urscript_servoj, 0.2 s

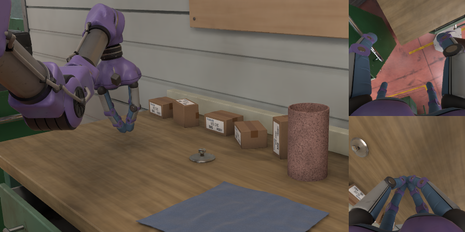R joints 50 1 61 47 -139 -10, 738 -301 86, 4 -12 -99, 49 87 -9, 3, tips 0 -11 181, 10 1 181, 0 12 181, -11 1 181. L joints 78 -9 28 49 -136 122, 793 140 233, 0 0 -100, -46 -89 0, 195, tips 0 110 179, 110 0 179, 0 -110 179, -110 0 179. Camera -553 -622 452, 96 14 -26, 13 -99 -5
servoj([0.8660, 0.0188, 1.0683, 0.8190, -2.4309, -0.1779]) # right
rq_move(250) # right
set_thumb([0.000, -0.011, 0.181]) # right
set_index([0.010, 0.001, 0.181]) # right
set_middle([0.000, 0.012, 0.181]) # right
set_ring([-0.011, 0.001, 0.181]) # right
servoj([1.3685, -0.1605, 0.4963, 0.8604, -2.3778, 2.1349]) # left
rq_move(0) # left
set_thumb([0.000, 0.110, 0.179]) # left
set_index([0.110, 0.000, 0.179]) # left
set_middle([0.000, -0.110, 0.179]) # left
set_ring([-0.110, 0.000, 0.179]) # left

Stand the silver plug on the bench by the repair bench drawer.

servoj([0.8660, 0.0207, 1.0688, 0.8232, -2.4305, -0.1790]) # right
rq_move(255) # right
set_thumb([0.000, -0.003, 0.177]) # right
set_index([0.001, 0.000, 0.176]) # right
set_middle([0.000, 0.002, 0.176]) # right
set_ring([-0.002, 0.000, 0.176]) # right
servoj([1.3678, -0.1606, 0.4974, 0.8608, -2.3787, 2.1357]) # left
